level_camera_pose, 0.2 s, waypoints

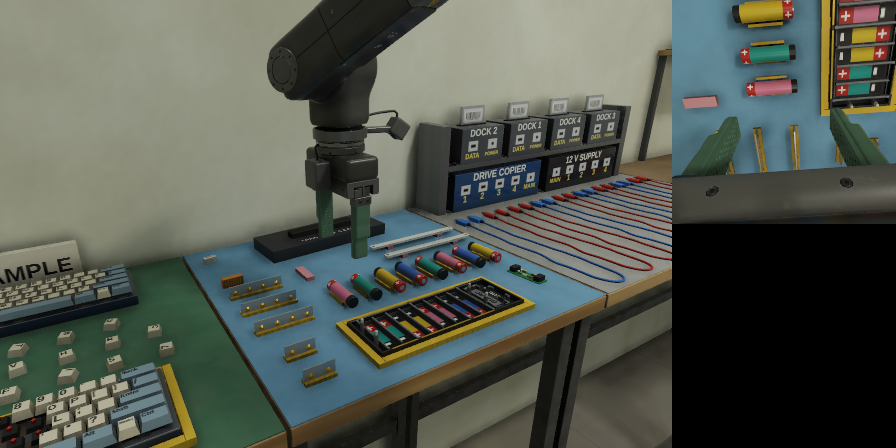R 4 232 588, 0 100 0, 50 0 -87, 80. Base. Camera 337, -1 34 94, 100 2 0
R501558397500600500550500413080 B500500500

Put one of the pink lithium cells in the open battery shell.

R501562398
